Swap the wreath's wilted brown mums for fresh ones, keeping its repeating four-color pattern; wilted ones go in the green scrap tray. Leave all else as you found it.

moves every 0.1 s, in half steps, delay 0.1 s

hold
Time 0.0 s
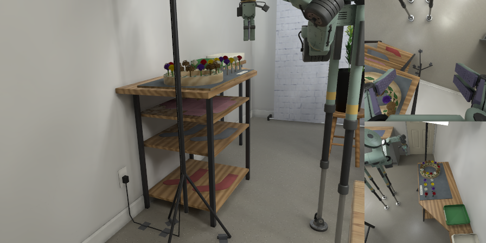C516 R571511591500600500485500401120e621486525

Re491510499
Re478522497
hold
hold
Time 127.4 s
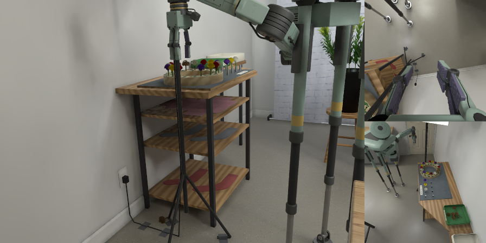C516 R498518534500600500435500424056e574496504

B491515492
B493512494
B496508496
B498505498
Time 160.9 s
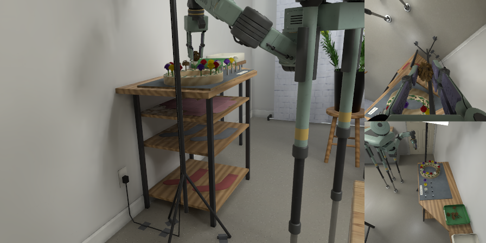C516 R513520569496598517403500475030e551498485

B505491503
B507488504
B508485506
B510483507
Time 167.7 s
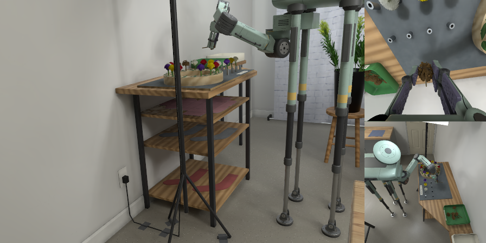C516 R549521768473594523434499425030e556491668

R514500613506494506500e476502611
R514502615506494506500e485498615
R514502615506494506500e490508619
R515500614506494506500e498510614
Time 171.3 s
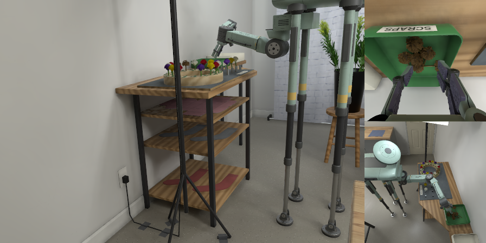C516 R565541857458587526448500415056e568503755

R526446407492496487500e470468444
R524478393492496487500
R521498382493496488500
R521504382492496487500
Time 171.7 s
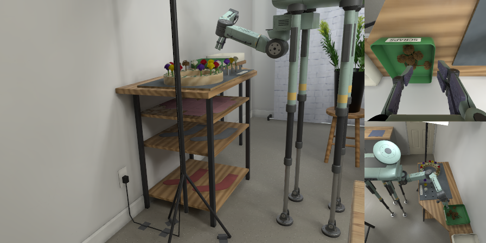C516 R570528840465591521450500414056e563496744

R521508382492496487500e458504419
R520508381492496487500e464502418
R521508379492496487500e468504416
R521508379490496486500e477486405
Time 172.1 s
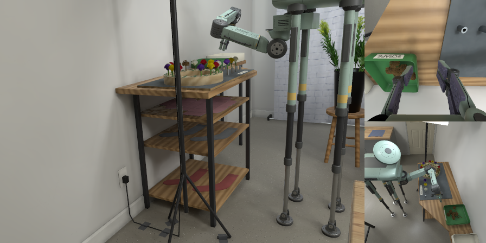C516 R574529816471594517452501412056e554497728

R523510380490496486500e482486401
R521508382492496487500e483500407
R523508380493496486500e484512405
R521508379493496486500e498492392
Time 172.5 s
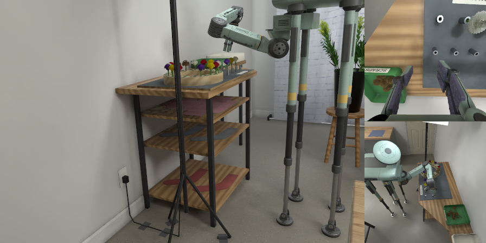C516 R579530792479597511454500411056e550495708

R521508382492496487500e505492392
R522508385492496487500e505508400
R517506410493498488500e502518425
R512504436494498491500e508504441
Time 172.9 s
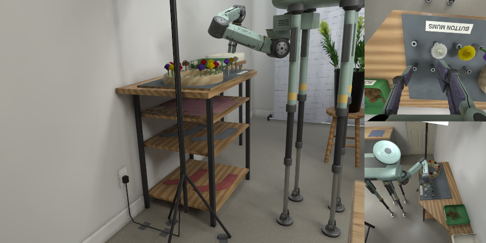C516 R583532768486599507456500410056e550496687

R505502467e509494465
R502502489e504494486
hold
hold
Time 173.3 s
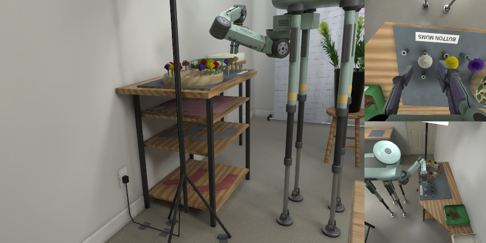C516 R584532759490599505457500410056e551496679

R500520500
R500540500
R500556500
R500560500
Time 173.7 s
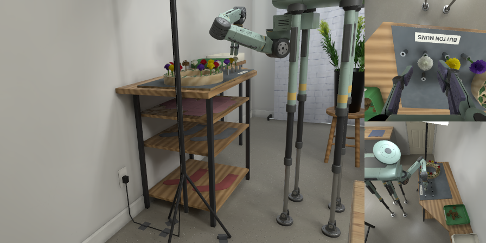C516 R584536759490599504457500410056e550497679

R500556500
R500544500
R501524498
hold
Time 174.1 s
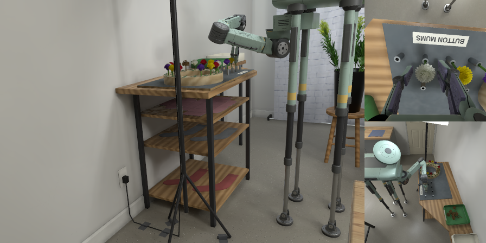C516 R584547759490599504457500410056e549503678

R500500500
hold
R500500500500500500476
hold
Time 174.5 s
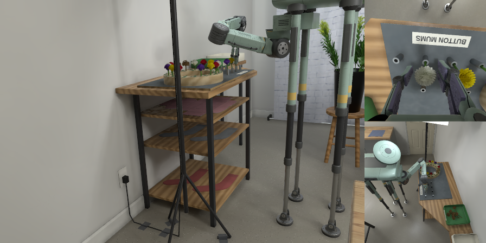C516 R584548759490599504457500410056e549503678

hold
hold
hold
hold
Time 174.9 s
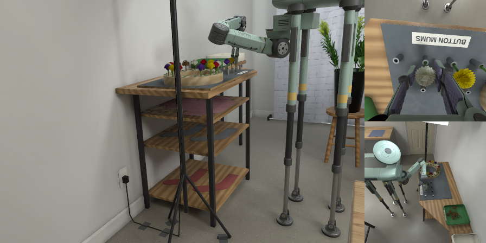C516 R585548759490599504457500410039e549503678

hold
R500500500500500500494
hold
hold
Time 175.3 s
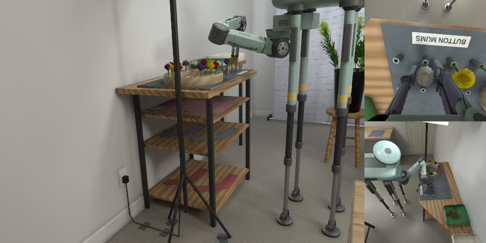C516 R584548759490599504457500410034e549503678

R500496500
R500480500500500500496
R500456500500500500509
R500428500500500500490
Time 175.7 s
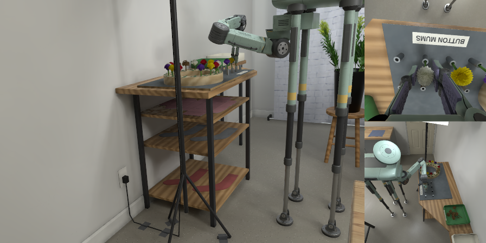C516 R584545759490599504457500410032e549503678

R500408500500500500510e514456504
R500398500500500500490e517448507
R500402500500500500497e518452509
R500424500e513464509
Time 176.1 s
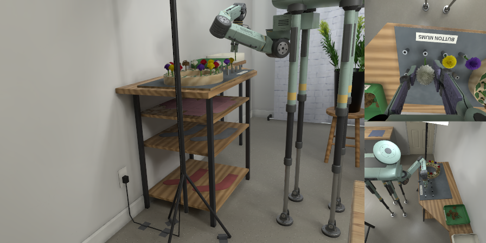C516 R584527759490599505457500410036e551495679

R500446500
R500472500
hold
hold
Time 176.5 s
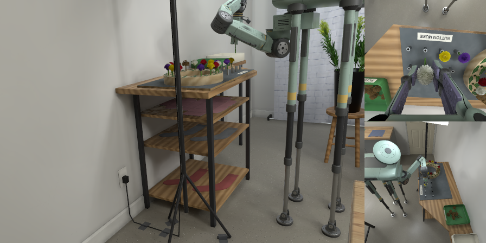C516 R584517759490599505457500410033e553489680

R499502502498500499496
R500500500500500500509
R498500496500500500500
R487500479
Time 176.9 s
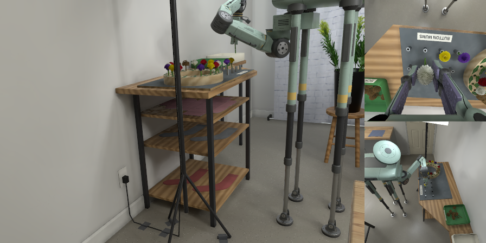C516 R584517759490599505457500410033e553489681

R470500458500498500500e503518452
R452500432500496500500e522512409
R439500411e542506379
R433500402500496500500e564498369
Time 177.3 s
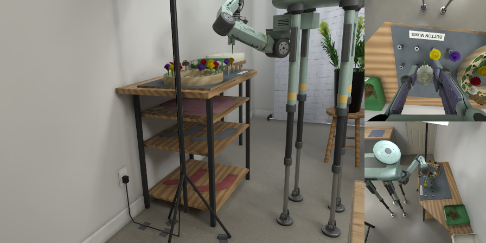C516 R577517749490599505458500409033e555491671

R433500402499494502500e571498379
R433500399e576500390
R433500402499496502500e578500405
R431500398499496502500e578502415
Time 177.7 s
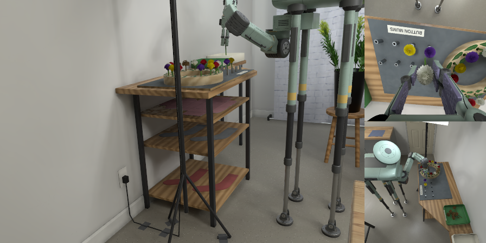C516 R563517729490599505461500408033e568492646

R431500401499496502500e578498430
R430500400499494502500e571504441
R431498401e567498454
R433500402499496502500e553504464
